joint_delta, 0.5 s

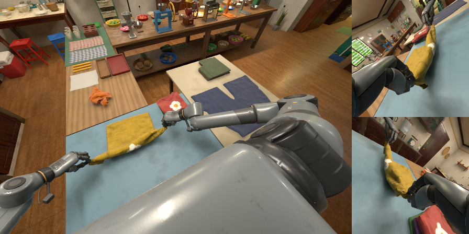R joints 15 71 -61 120 31 -15 19, 448 -150 123, 14 17 -97, 60 76 22, 0, tips 16 50 119, 25 59 125, 6 53 123, -13 51 121. L joints -11 67 -23 92 -55 36 92, 443 311 120, 14 -17 -98, -61 76 -22, 0, tips 16 -45 121, 24 -54 124, 6 -57 124, -13 -51 121. Torso joints 765. Base. Camera 113 -32 747, 49 -25 -83, -46 -89 0

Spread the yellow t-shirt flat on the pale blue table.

R433485481495443511470500t505519489i498481492m500495497r500500500 L429474505504481504433500t505476488i499516492m500509496r500500500 T501 B500500500
